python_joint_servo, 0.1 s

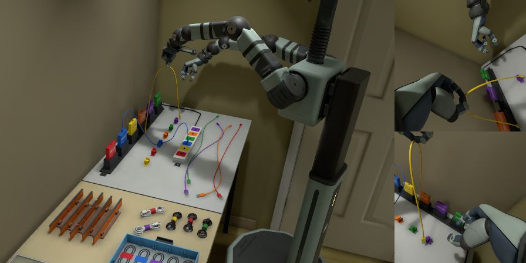R joints 97 15 64 42 28 -32 -49, 695 -73 219, -16 43 -89, 94 35 0, 13, tips 13 21 104, 13 57 105, 5 37 62, -8 34 56. L joints 131 -6 -5 66 -22 -23 -23, 690 115 329, 19 15 -97, -76 64 -5, 0, tips 15 -33 91, 16 -44 92, 6 -38 53, -8 -36 47. Torso joints 770. Base. Camera -409 1541 945, 47 -75 -46, -82 -57 10
right.servo_j([1.697, 0.262, 1.111, 0.734, 0.497, -0.565, -0.853])
right.gripper.move(0.013)
right.move_thumb(0.013, 0.021, 0.104)
right.move_index(0.013, 0.057, 0.105)
right.move_middle(0.005, 0.037, 0.062)
right.move_ring(-0.008, 0.034, 0.056)
left.servo_j([2.293, -0.106, -0.080, 1.145, -0.386, -0.394, -0.408])
left.gripper.move(0.000)
left.move_thumb(0.015, -0.033, 0.091)
left.move_index(0.016, -0.044, 0.092)
left.move_middle(0.006, -0.038, 0.053)
left.move_ring(-0.008, -0.036, 0.047)
torso.move(0.770)
base.move(0.000, 0.000, 0.000)

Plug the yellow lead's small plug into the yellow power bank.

right.servo_j([1.697, 0.261, 1.110, 0.733, 0.496, -0.566, -0.853])
right.move_thumb(0.012, 0.021, 0.104)
right.move_ring(-0.008, 0.033, 0.055)
left.servo_j([2.357, -0.057, -0.090, 1.130, -0.500, -0.495, -0.502])
left.move_thumb(0.016, -0.040, 0.087)
left.move_index(0.017, -0.037, 0.088)
left.move_middle(0.006, -0.037, 0.053)
left.move_ring(-0.008, -0.035, 0.048)
